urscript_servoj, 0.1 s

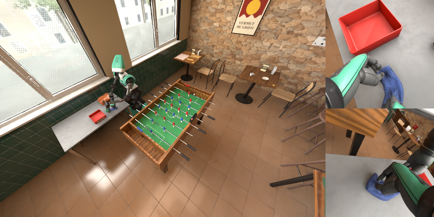R joints 46 0 -63 82 31 -62 7, 443 192 29, 1 3 -100, 53 85 3, 0, tips 15 38 124, 16 55 126, 7 44 67, -10 41 59, -22 41 54. L joints 37 13 -7 79 30 -94 20, 553 190 43, -39 -36 -85, -90 -4 43, 0, tips 19 -44 122, 21 -60 126, 5 -55 125, -12 -50 122, -28 -52 109. Torso joints 260. Base. Camera 635 1816 1436, -41 -53 -74, -74 67 -6
servoj([0.8056, 0.0025, -1.1015, 1.4377, 0.5491, -1.0856, 0.1212]) # right
rq_move(255) # right
set_thumb([0.015, 0.038, 0.124]) # right
set_index([0.016, 0.055, 0.126]) # right
set_middle([0.007, 0.044, 0.067]) # right
set_ring([-0.010, 0.041, 0.059]) # right
set_little([-0.022, 0.041, 0.054]) # right
servoj([0.6483, 0.2342, -0.1181, 1.3844, 0.5283, -1.6407, 0.3505]) # left
rq_move(255) # left
set_thumb([0.019, -0.044, 0.122]) # left
set_index([0.021, -0.060, 0.126]) # left
set_middle([0.005, -0.055, 0.125]) # left
set_ring([-0.012, -0.050, 0.122]) # left
set_little([-0.028, -0.052, 0.109]) # left
set_torso([0.260])
set_base([0.000, 0.000, 0.0000])

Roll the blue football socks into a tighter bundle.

servoj([0.8041, 0.0016, -1.1030, 1.4345, 0.5472, -1.0822, 0.1212]) # right
set_thumb([0.015, 0.041, 0.123]) # right
set_index([0.017, 0.052, 0.124]) # right
set_middle([0.007, 0.045, 0.067]) # right
set_ring([-0.011, 0.042, 0.059]) # right
set_little([-0.021, 0.041, 0.054]) # right
servoj([0.6490, 0.2342, -0.1180, 1.3832, 0.5288, -1.6413, 0.3502]) # left
set_thumb([0.021, -0.076, 0.103]) # left
set_index([0.020, -0.034, 0.114]) # left
set_middle([0.005, -0.044, 0.119]) # left
